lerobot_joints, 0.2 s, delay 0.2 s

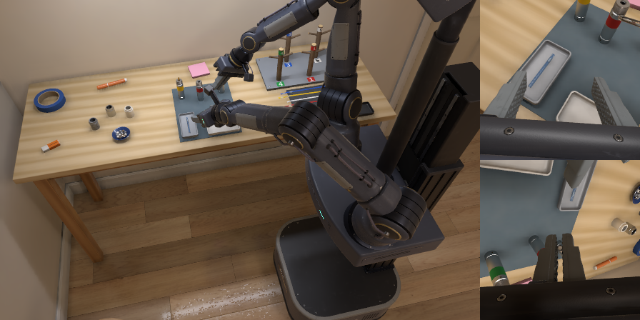R joints -32 1 -66 118 1 19 31, 414 -438 153, 55 -11 -83, 80 33 50, 5. L joints -45 67 6 73 149 -5 9, 477 -358 109, 36 -70 -61, -89 -46 1, 70. Torso joints 463. Camera 547 609 1078, -12 -60 -79, -98 21 -1
{"right_j1.pos": -31.5, "right_j2.pos": 0.9, "right_j3.pos": -66.2, "right_j4.pos": 118.1, "right_j5.pos": 1.4, "right_j6.pos": 19.1, "right_j7.pos": 30.9, "right_grip.pos": 5, "left_j1.pos": -45.4, "left_j2.pos": 67.2, "left_j3.pos": 6.4, "left_j4.pos": 72.9, "left_j5.pos": 149.4, "left_j6.pos": -5.4, "left_j7.pos": 9.2, "left_grip.pos": 64, "t1.pos": 463.0}

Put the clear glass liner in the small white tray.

{"right_j1.pos": -31.3, "right_j2.pos": -1.9, "right_j3.pos": -64.0, "right_j4.pos": 128.9, "right_j5.pos": -20.9, "right_j6.pos": 4.5, "right_j7.pos": 25.3, "right_grip.pos": 4, "left_j1.pos": -38.5, "left_j2.pos": 64.4, "left_j3.pos": 17.4, "left_j4.pos": 71.0, "left_j5.pos": 138.5, "left_j6.pos": -23.7, "left_j7.pos": 13.3, "left_grip.pos": 64, "t1.pos": 462.1}
